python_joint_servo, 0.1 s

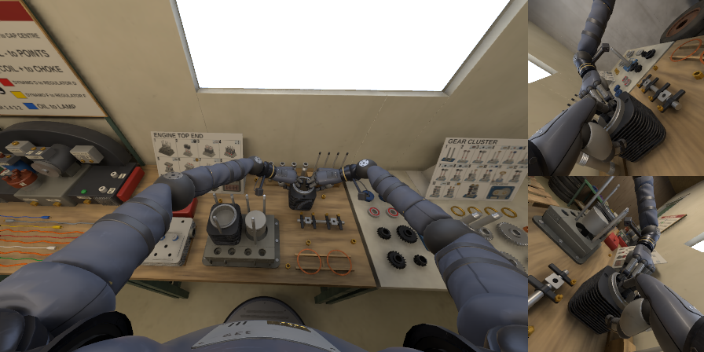R joints 48 36 -57 55 116 -63 -104, 600 -204 111, 21 27 -94, -3 96 27, 25, tips 15 27 124, 24 67 125, 7 67 125, -10 40 66, -21 39 60. L joints 65 4 -98 42 148 -37 -103, 602 -109 112, 18 -34 -92, 10 94 -33, 25, tips 15 -27 124, 23 -67 126, 7 -67 125, -9 -40 65, -21 -39 59. Torso joints 814. Base. Head 2 49. Camera 128 2 742, 65 2 -76, 3 -100 0
right.servo_j([0.835, 0.628, -0.988, 0.952, 2.032, -1.100, -1.808])
right.gripper.move(0.025)
right.move_thumb(0.015, 0.027, 0.124)
right.move_index(0.024, 0.067, 0.125)
right.move_middle(0.007, 0.067, 0.125)
right.move_ring(-0.010, 0.040, 0.066)
right.move_little(-0.021, 0.039, 0.060)
left.servo_j([1.138, 0.068, -1.717, 0.727, 2.589, -0.654, -1.806])
left.gripper.move(0.025)
left.move_thumb(0.015, -0.027, 0.124)
left.move_index(0.023, -0.067, 0.126)
left.move_middle(0.007, -0.067, 0.125)
left.move_ring(-0.009, -0.040, 0.065)
left.move_little(-0.021, -0.039, 0.059)
torso.move(0.814)
base.move(0.000, 0.000, 0.000)
head.move(0.031, 0.864)

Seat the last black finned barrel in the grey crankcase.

right.servo_j([0.833, 0.627, -0.988, 0.949, 2.031, -1.097, -1.812])
right.move_thumb(0.015, 0.026, 0.124)
right.move_middle(0.007, 0.067, 0.126)
right.move_ring(-0.010, 0.040, 0.065)
left.servo_j([1.126, 0.061, -1.704, 0.711, 2.576, -0.659, -1.813])
left.gripper.move(0.024)
left.move_thumb(0.014, -0.027, 0.124)
torso.move(0.813)
